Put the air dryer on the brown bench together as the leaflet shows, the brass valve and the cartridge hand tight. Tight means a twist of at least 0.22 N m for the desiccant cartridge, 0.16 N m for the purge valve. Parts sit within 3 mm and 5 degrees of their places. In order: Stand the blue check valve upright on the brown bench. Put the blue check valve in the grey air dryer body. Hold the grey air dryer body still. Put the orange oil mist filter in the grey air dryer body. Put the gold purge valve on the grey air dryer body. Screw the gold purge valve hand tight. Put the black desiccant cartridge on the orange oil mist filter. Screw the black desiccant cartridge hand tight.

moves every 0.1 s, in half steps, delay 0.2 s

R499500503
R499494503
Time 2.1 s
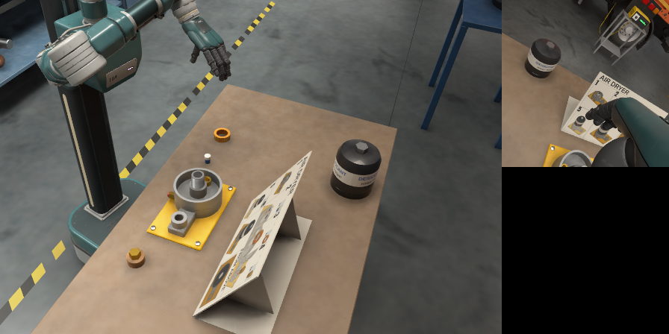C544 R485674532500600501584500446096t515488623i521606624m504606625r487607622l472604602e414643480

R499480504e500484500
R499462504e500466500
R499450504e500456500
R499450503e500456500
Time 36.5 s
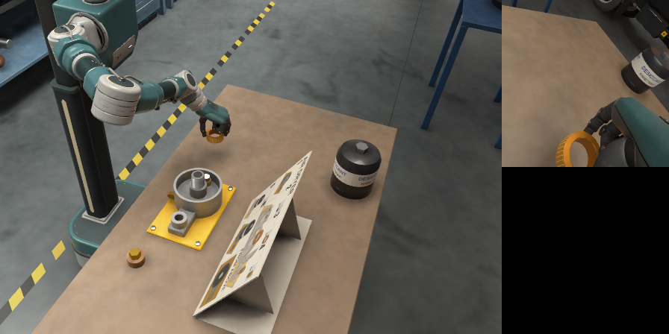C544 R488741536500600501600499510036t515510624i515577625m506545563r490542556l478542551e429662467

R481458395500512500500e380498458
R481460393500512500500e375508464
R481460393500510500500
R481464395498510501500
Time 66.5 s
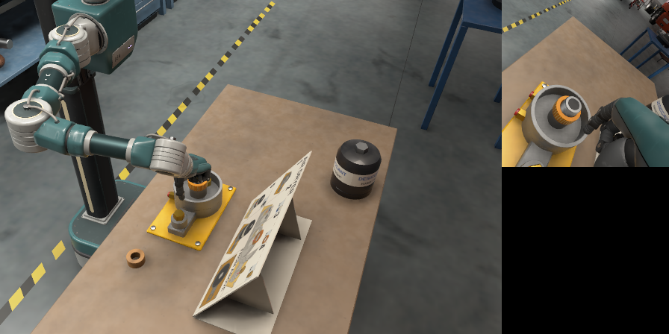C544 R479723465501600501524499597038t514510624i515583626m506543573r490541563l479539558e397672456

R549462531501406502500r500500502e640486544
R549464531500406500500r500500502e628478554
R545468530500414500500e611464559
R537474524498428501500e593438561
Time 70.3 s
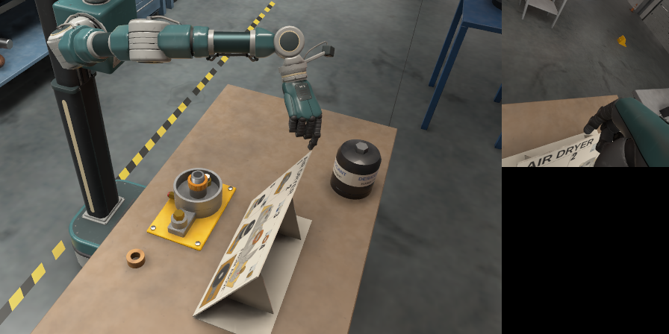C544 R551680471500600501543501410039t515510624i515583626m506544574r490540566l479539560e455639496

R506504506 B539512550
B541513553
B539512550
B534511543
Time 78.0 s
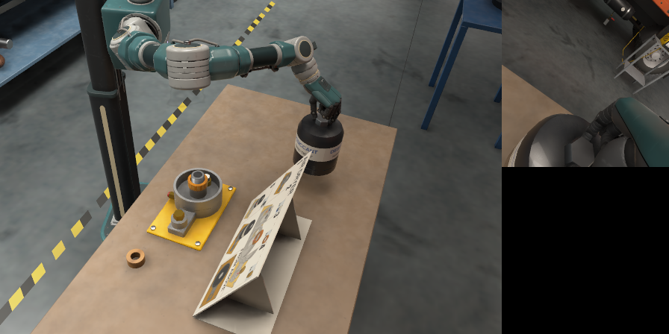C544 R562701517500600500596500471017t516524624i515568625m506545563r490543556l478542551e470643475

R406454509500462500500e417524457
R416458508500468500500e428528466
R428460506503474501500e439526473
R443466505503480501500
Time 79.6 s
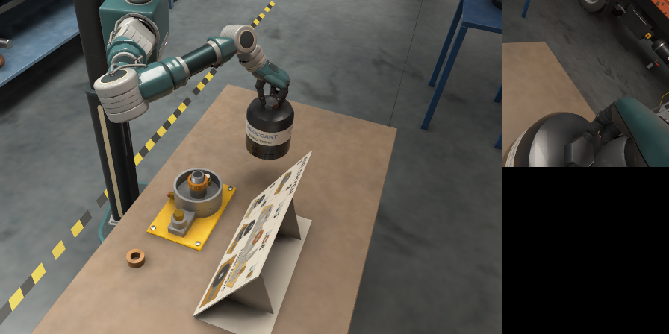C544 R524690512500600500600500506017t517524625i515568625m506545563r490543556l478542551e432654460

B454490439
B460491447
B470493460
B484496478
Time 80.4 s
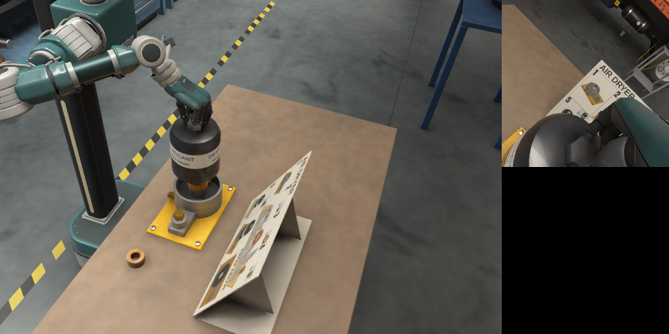C544 R482690488500600500599500485017t516524624i515568625m506545563r490543556l478542551e382653457

hold
hold
hold
hold
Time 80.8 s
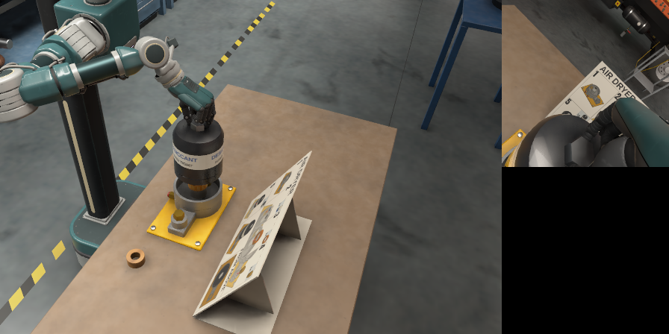C544 R480690487500600500599500484017t516524624i515568625m506545563r490543556l478542551e381654457

hold
hold
R497490503
R497492503
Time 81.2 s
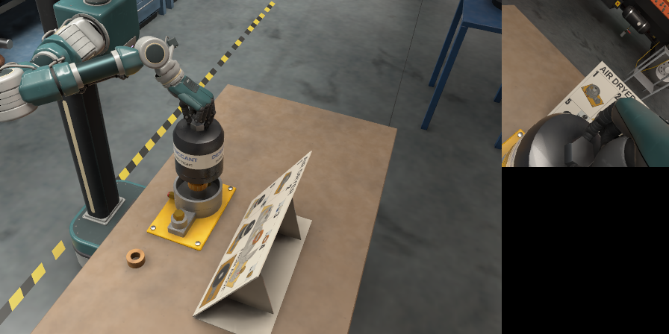C544 R481690488500600500599500484017t516524624i515568625m506545563r490543556l478542551e381653457

R497498505
R498502507500498500500
R497502505
R497500505
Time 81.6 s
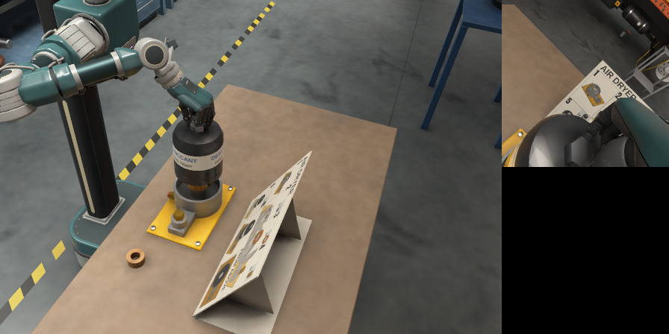C544 R481692488500600500599500485017t516524624i515568625m506545563r490543556l478542551e381654457

R499498504
R499496504
hold
R497490503
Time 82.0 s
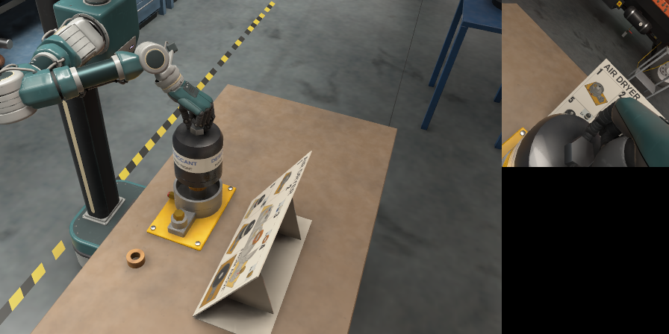C544 R481694488500600500599500485017t516524624i515568625m506545563r490543556l478542551e381655456

hold
hold
R499490504
R499494504t503540482
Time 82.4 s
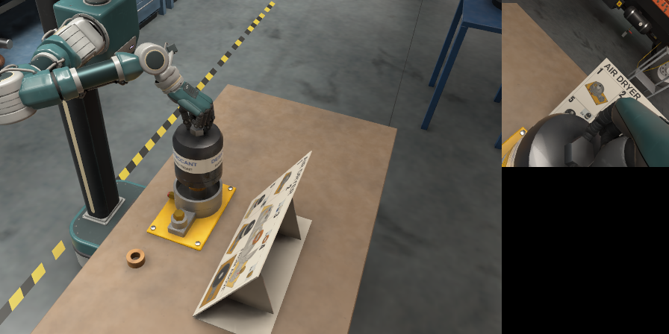C544 R480694488500600500599500485017t516524624i515568625m506545563r490543556l478542551e381655456

R497498503
R495500504
R495500504
R497498505
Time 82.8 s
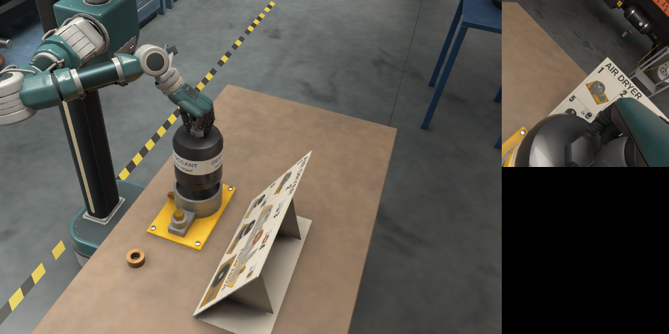C544 R480696488500600500599500485017t516524624i515568625m506545563r490543556l478542551e381656456

R499498503
R499500503
R497500503
R495500504
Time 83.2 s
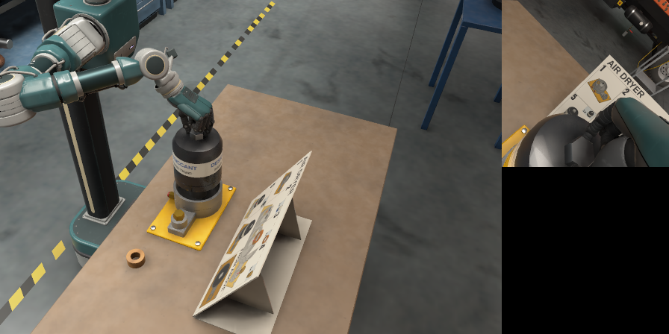C544 R480698488500600500599500485017t516524624i515569625m506545563r490543556l478542551e380657456

R497498503
R499500504
R499500504
R497500503
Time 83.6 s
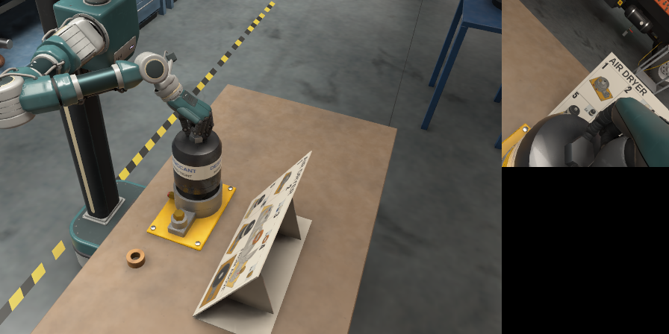C544 R480701488500600500599500485017t516524624i515569625m506545563r490543556l478542551e380657456

R497498503
R499500504
R499500504
R499500504
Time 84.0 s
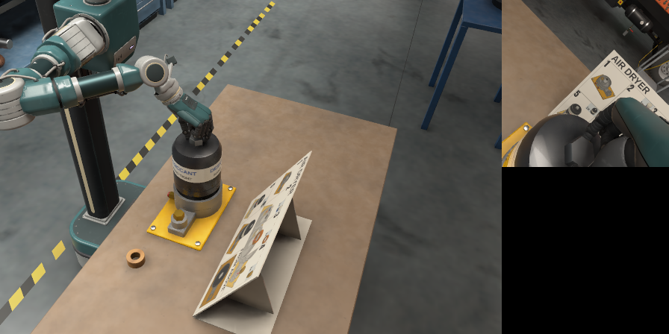C544 R480703488500600500599500485017t516524624i515569625m506545563r490543556l478542551e380658456

R497500503
R497500503
R499502503
R499506503
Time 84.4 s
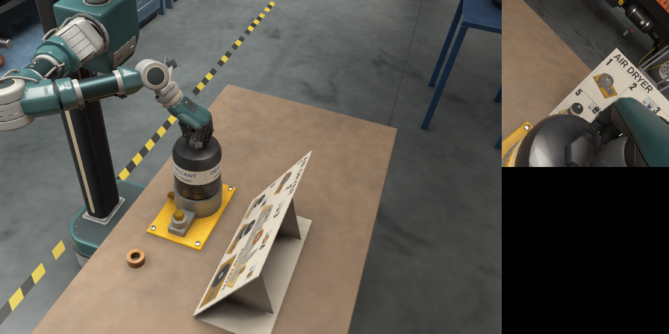C544 R480705488500600500599500485017t516524624i515568625m506545563r490543556l478542551e380659456

R499490503500500500500
hold
hold
R499490503
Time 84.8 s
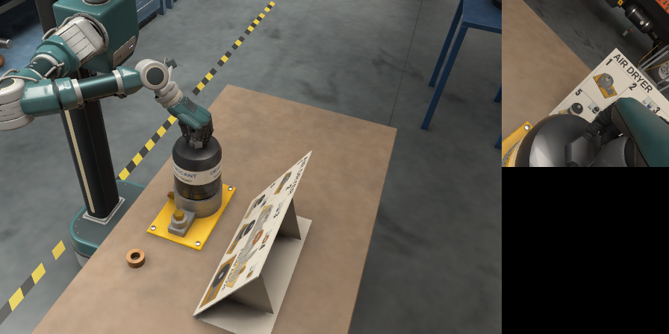C544 R480705488500600500599500485017t516524624i515568625m506545563r490543556l478542551e380659456

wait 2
R499490503500506500500
R499490503500518500500
R499490503498538501500
R499490503498558501500
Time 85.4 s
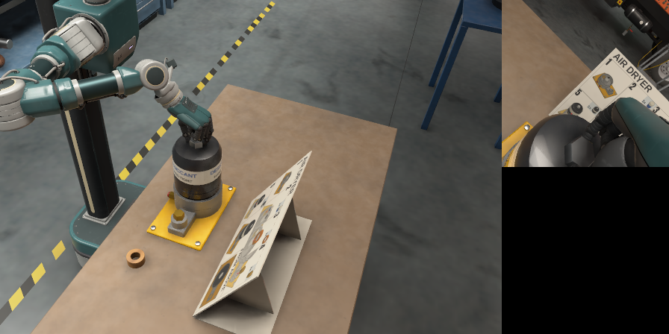C544 R480705488500600500598500480017t515524624i515568625m506545563r490543556l478542551e380659456

R499490503500576500500
R499490503500590500500e575450512
R499490503498596501500e590442520
R498490501498598501500e594448527
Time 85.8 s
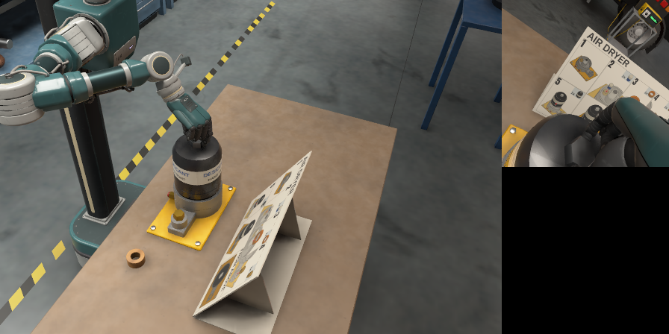C544 R480705488500600501574500433017t515524624i515568625m506545563r490543556l478542551e392651457

R496490501498598501500e594458533
R496490501498598501500e589468535
R496490501498598501500e580478535
R496488501500590500500e565480534
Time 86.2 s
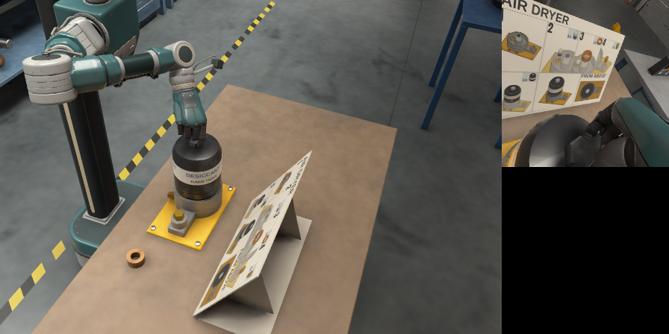C544 R480705488501600500512500401017t515524624i515568625m506545563r490543556l478542551e412642463

R497488503501556502500e536484522
R496488501501522502500e514492510
Re503496503
hold
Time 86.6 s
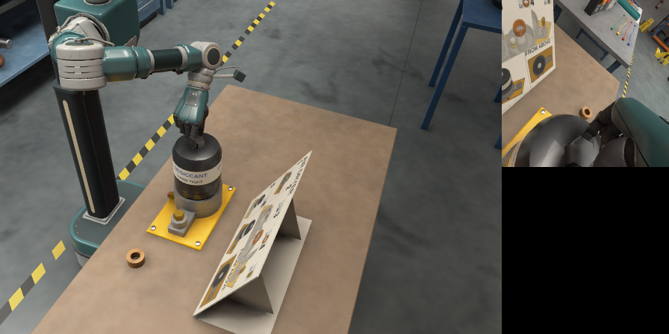C544 R480705488500600500469500405017t515524624i515568625m506545563r490543556l478542551e421639468

Rt501518495i504476492
Rt494477500i497516501
Rt492475500i496517501
Rt492470498i496517501
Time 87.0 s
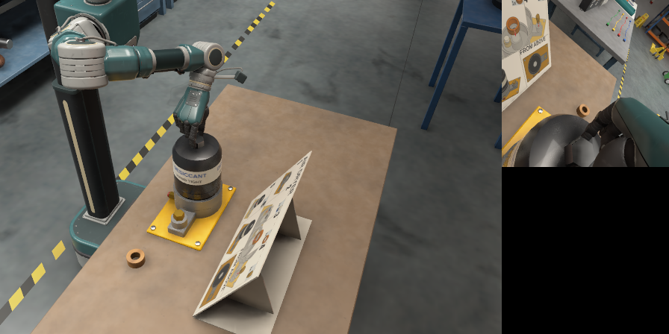C544 R479705488500600500469500405019t515522625i517568626m506545563r490543556l478542551e420639468

R499514503t495473494i500513499
R501514502500500500500t497476491i505509498
Rt498480491i507505499
Ri506501500
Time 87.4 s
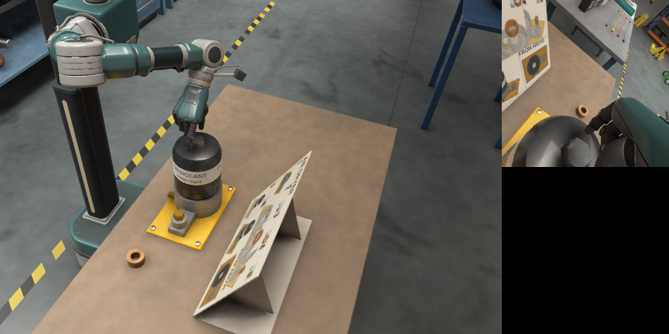C544 R479705488500600500469500405070t505482620i514590626m506545563r490543556l478542551e421640468

Ri503499500
Rt499494496
hold
Ri501500500
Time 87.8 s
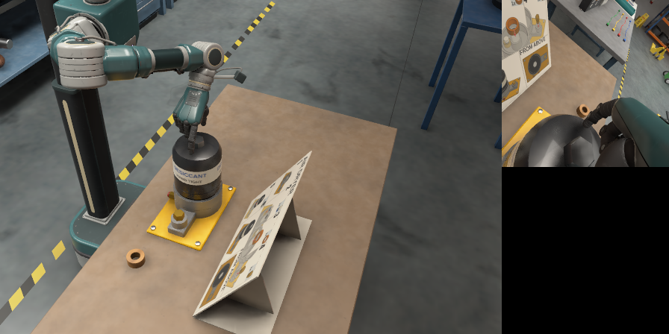C544 R479705488500600500469500405078t504475616i520591625m506545563r490543556l478542551e421639468

hold
R497500503
R488506502
R477514505498500501500
R464514524
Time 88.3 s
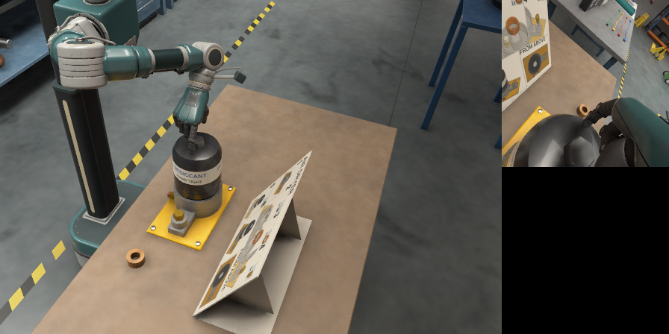C544 R479706488500600500469500405082t504470613i521591625m506545563r490543556l478542551e420640467

R460510546496500501500
R475508575494500502500i498495500
R505506595495500504500i497488501
R549506583497500503500i498483501
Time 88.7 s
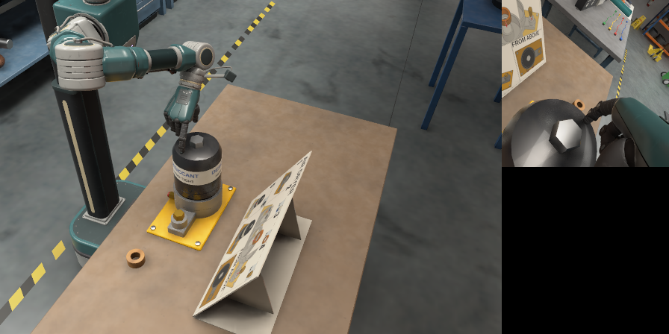C544 R472708496500600496468496405086t504470613i521599624m506545563r490543556l478542551e423639469

R583510551499498503500i501482502
R592512498501498502500
R579510452
R535508418
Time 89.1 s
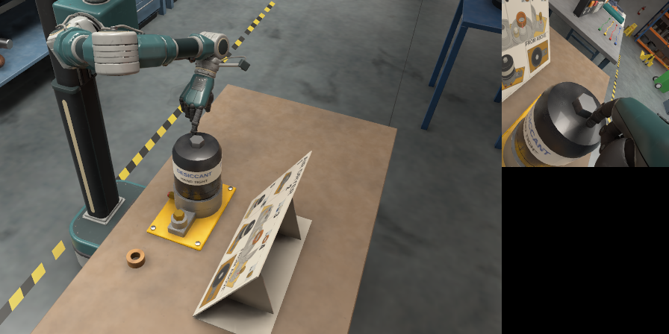C544 R487708505497600491468490406083t504470613i516591625m506545563r490543556l478542551e439639480

R489506411
R442504436
R414504475
R414504525
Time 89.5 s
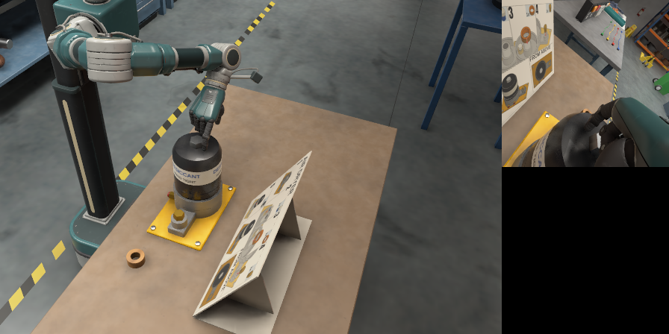C544 R483707489498600492469491405078t504470613i520582625m506545563r490543556l478542551e430640472

R429504568
R478504591
R527506592
R569508560
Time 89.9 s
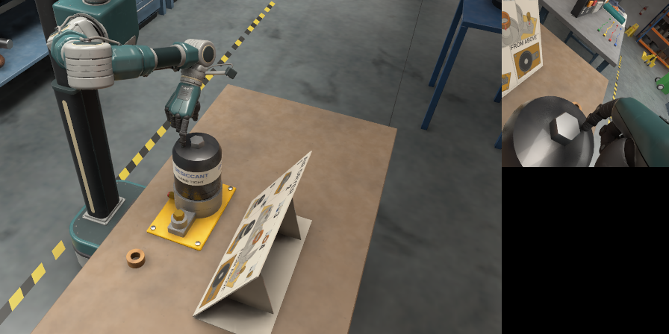C544 R472707500498600492469492405080t504470613i519585625m506545563r490543556l478542551e428640471

R590508518
R582508466
R552508427
R502504413
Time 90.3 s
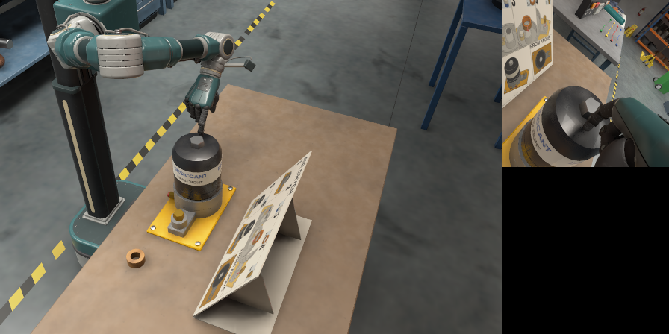C544 R488708504497600492468491405081t504470613i518587625m506545563r490543556l478542551e439641479

R456502421
R423502461
R408504506
R425504553
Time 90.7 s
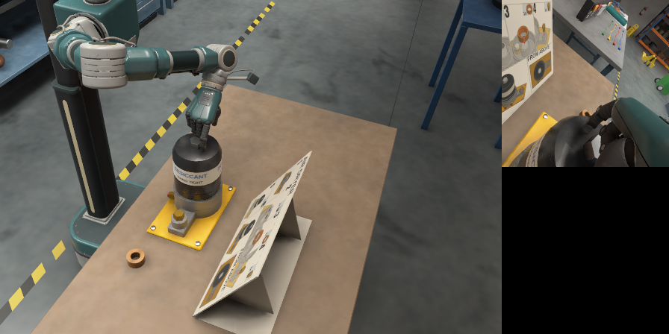C544 R482707489498600493469492405077t504470613i520580625m506545563r490543556l478542551e427642470

R458504585
R512506591
R556508577
R584508534
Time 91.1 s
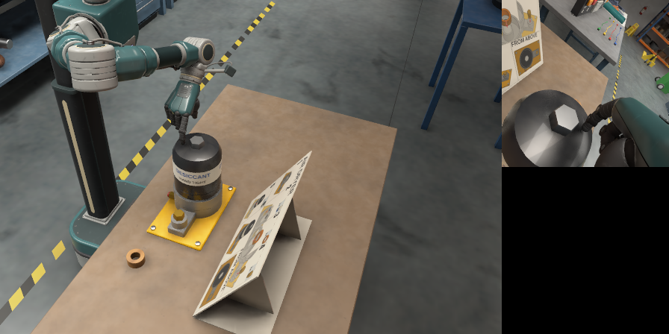C544 R475708505498600492469492405080t504470613i518586625m506545563r490543556l478542551e430641472

R590508486
R563508440
R524506415
R472504419
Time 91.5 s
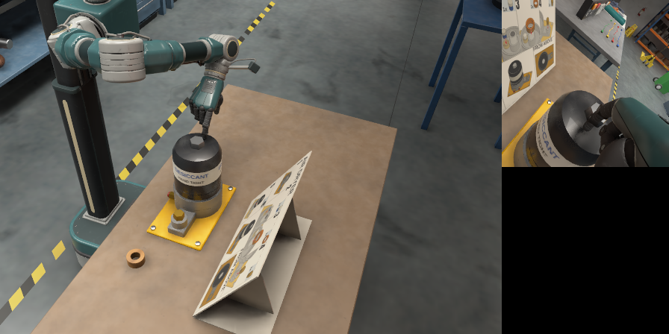C544 R490708501497600492468491406081t504470613i518587625m506545563r490543556l478542551e439643478

R433502441
R412502488
R411504537
R444504576502500499500
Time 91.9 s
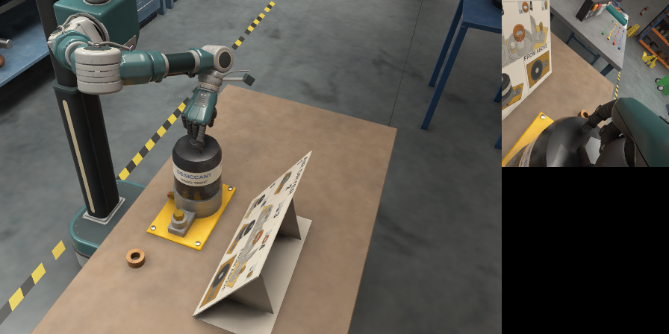C544 R479708489498600493469492405078t504470613i520582625m506545563r490543556l478542551e425644468

R488504596
R540506582504500501500
R577506551506500500500
R589508501508500500500
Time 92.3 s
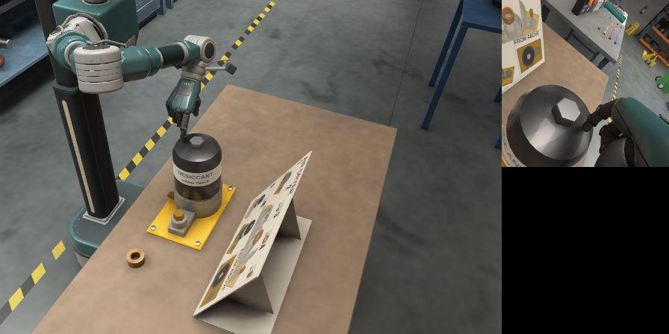C544 R475708505499600493469493405080t504470613i518585625m506545563r490543556l478542551e433643473

R580508456
R538506421508500498500
R493506410
R445504431508498498500
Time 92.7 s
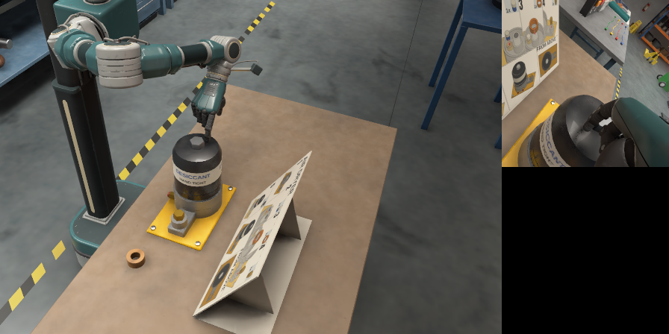C544 R490708498498600496468496405080t504470613i517586625m506545563r490543556l478542551e436645474

R421506462508498498500
R439506486
hold
hold
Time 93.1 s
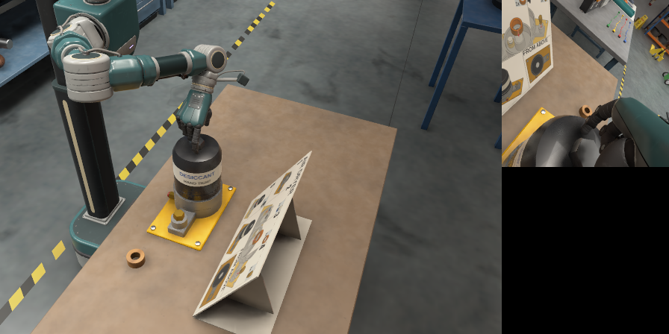C544 R478707488500600499469499405076t504470613i519578625m506545563r490543556l478542551e421647465

R501508502
R499498503500498500500t511520511i496499501m500499512r500498510l501497508
R498496501502490499500t511525511i497499500e489488499
R498494501503484501500t508524508e484476501
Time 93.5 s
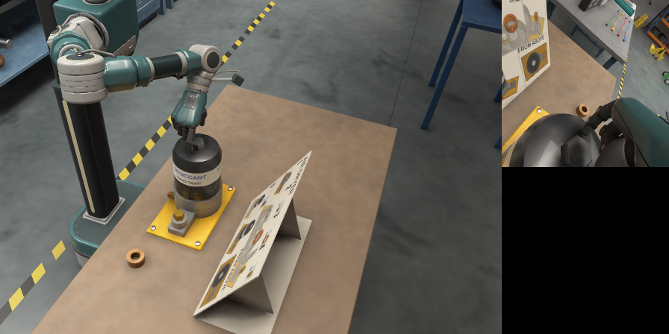C544 R478707488500600499469499405071t506475616i518579626m506544566r490541559l478540553e420647465

R499494504t503515503m500500502
R504496507t501510500e502484508
R508500506t501508499e504484507
R510500505499498498500t500509499e504486507
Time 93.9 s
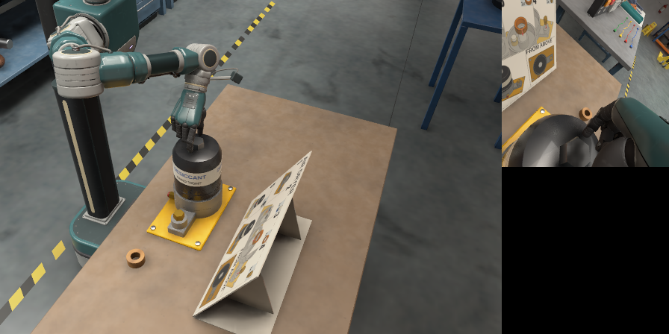C544 R479707488499600500476500403043t515503625i515578625m506544574r490541566l479539559e419642466

Rt500510499e501494502
Rt500503500i500496500
R499500503t500514499i501484497m500500498r500500498l500501499
Rt500504500i500501500m499500500r501500500l500501500
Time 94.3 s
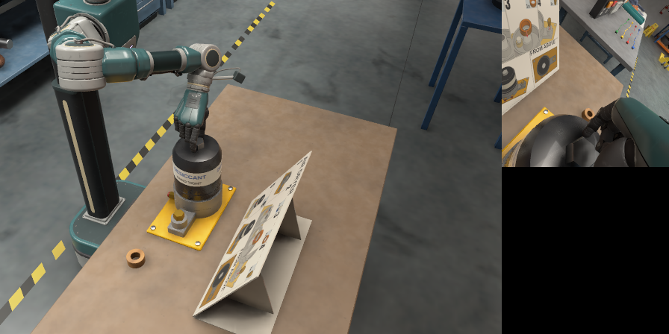C544 R480707488500600500477500403033t515512624i515577625m506544574r490541566l479539559e420640467

Rm500500501r500500501l500500501
Ri500509501m500500501
Ri500503500
R499500504
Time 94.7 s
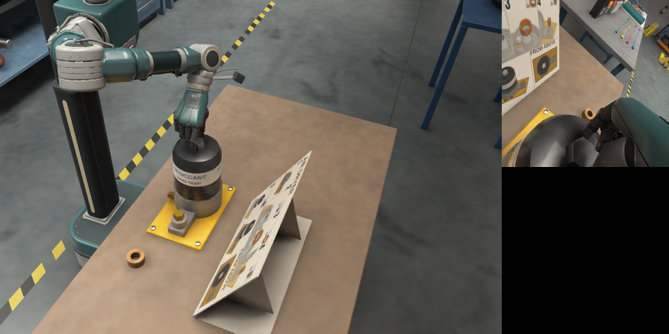C544 R480707488500600500477500403030t515516624i515578625m506543574r490540566l478539560e420640467

hold
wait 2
R499498503500502500500t500505500i500496500
R498498501
R498498501500504500500t500505500i500496500
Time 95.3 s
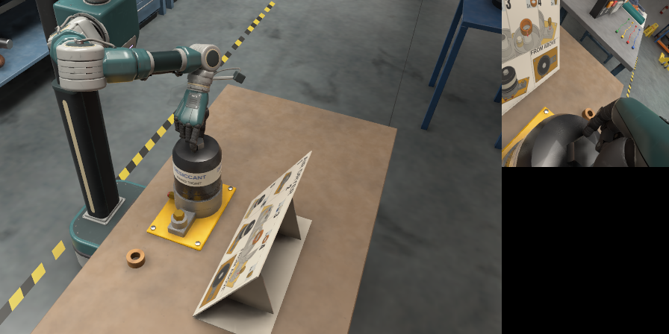C544 R480707489500600500476500403028t515517624i515577625m506543574r490540566l478539560e420640467

R497498503500504500500t500504500i500496500
R499498504500504500500
R499498503500504500500t500503500i500497500
R499498503500504500500t500504500i500497500
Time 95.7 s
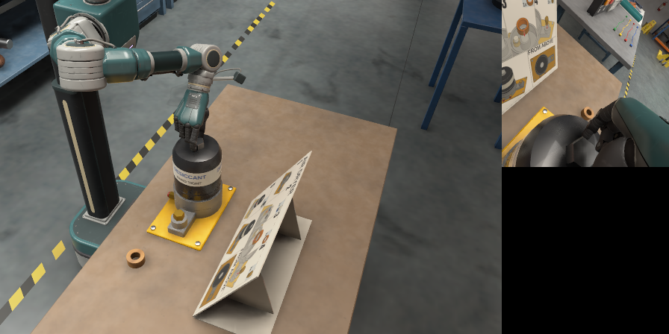C544 R480707488500600500474500403021t515522624i516572625m506543574r490540566l478539560e421640467

R499500503500506500500t500499500
R499500503498512501500t501514497i501487497m500500499r500500498l501500499
R499500503498524501500t503529491i504473491m500500497r500500497l501500497e513494508
R499498503500546500500t505541483i506463484m500500497e521480521
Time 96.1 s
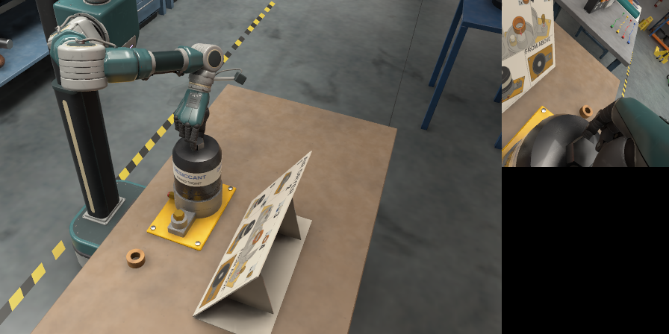C544 R480707488500600500470500405020t515522624i516571625m506543574r490540566l478539560e422641468

R499498503500566500500m500500497r500500497l501500497
R497498503500570500500t508541482i504463483m500500497r500500497e526498515
R495498504500566500500t512540482m500500497r500500497l501500497
R495498506500562500500m500500497r500500497
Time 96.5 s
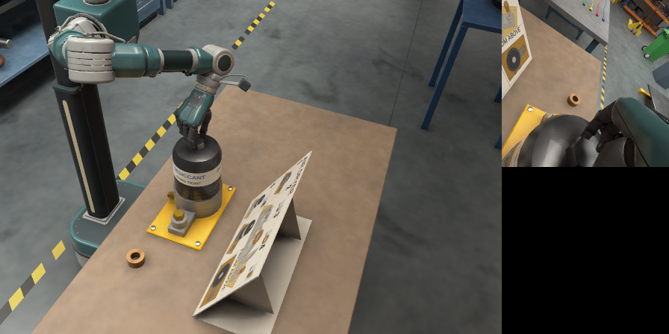C544 R480707488500600500437500422016t509525624i516569625m506543570r490540562l479539556e427638472

R495498506500560500500t516540482m500500497l500500498
R495498506500546500500t518540483m500500497r500501497l500501498
R496498508500532500500
R496498508500524500500t521540482m500501497r500501498
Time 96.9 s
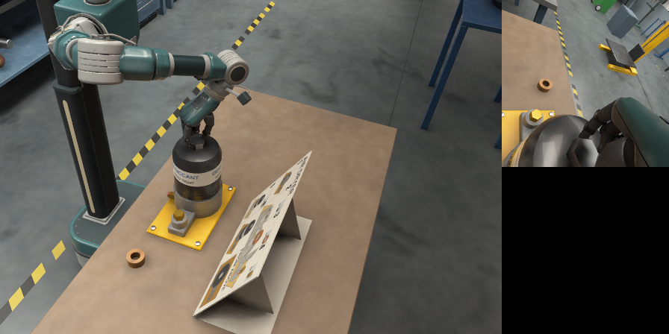C544 R480707488500600499409500458015t505526623i519568625m506544566r490540559l479539553e430640472

R499498504500500500500l500501499
Rt524541482r500501499
R497498505t525541481i502464483m500501499
hold
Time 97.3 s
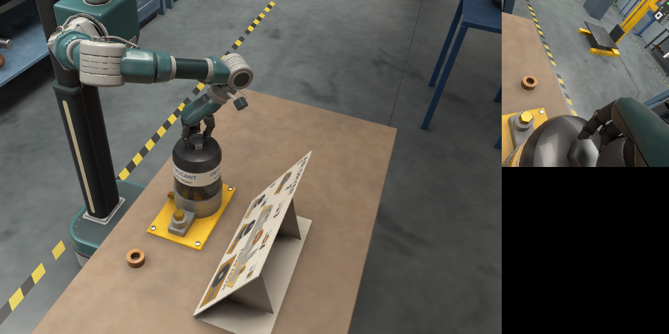C544 R480707488500600499408499462015t504526623i520567625m506545563r490541557l479541552e430640472

Rt525541481r499501499l500501499
Rt521539484i502465484
Rt512518496i500484495r500501500
R497498505500504500500t500499500i500501500r501499501l500499501
hold
R499496504t501499500i500502500
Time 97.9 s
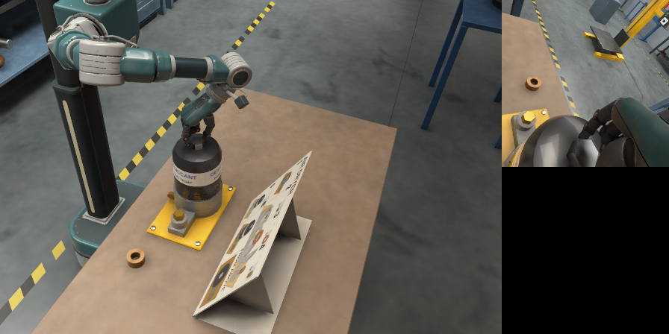C544 R480707488500600499408499462016t504525623i520568625m506545562r490543556l478542551e430640472

R499482503502500499500t501498500i500501500
R499468503t501496500i500502500
R496454501t505489500i498511500m500499505r500499502l500500502e492476507
R494448502t508486501i497516500m500499506r499499506l501499503e490460514
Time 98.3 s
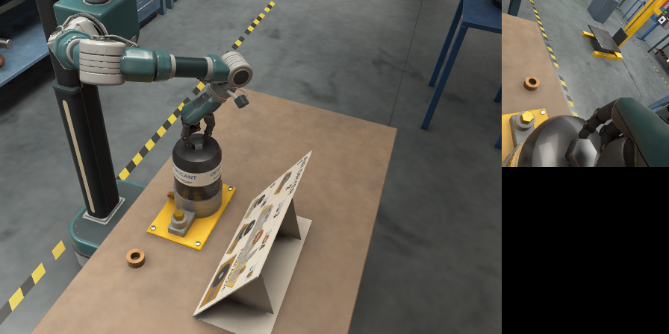C544 R480705488500600499407500462020t504523623i520571625m506545562r491541557l478541552e429639472

R486446496t508484501i497519500m500500506l501498504e481454514
R476448489t505484501i497518500m500500506r500499503l501499505e469454510
R463448482t503486500i498515499m500499505r500500502e458454505
R453446477i499507499m500499504r500500502l500500503e447454504
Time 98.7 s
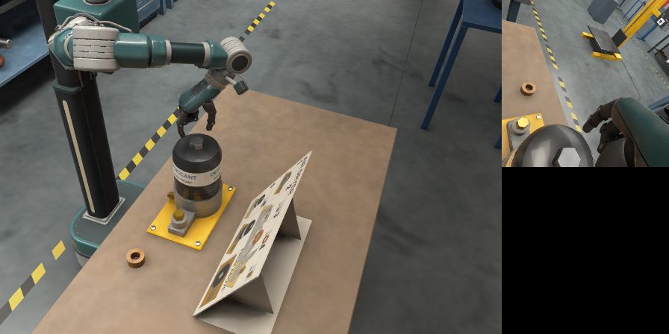C544 R478694487500600499407500462047t512506624i517591626m506545569r490540563l479539556e425630475

R453454477i499500500r500500502e449460504
R460464481t501499500r500500502e457470503
R476480491e475484501
R491492499i500499500
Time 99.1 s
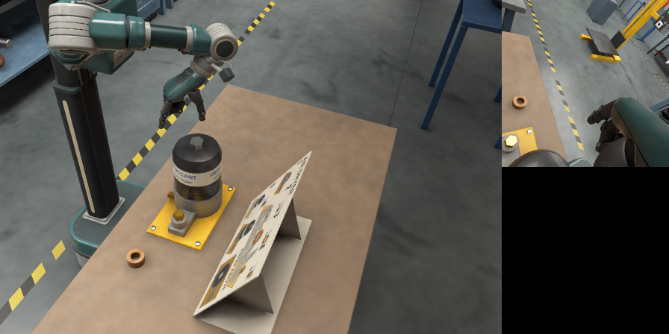C544 R468683481501600499407500462062t515495624i515600625m506543574r490540565l479539559e414621476

R499498503
hold
hold
hold
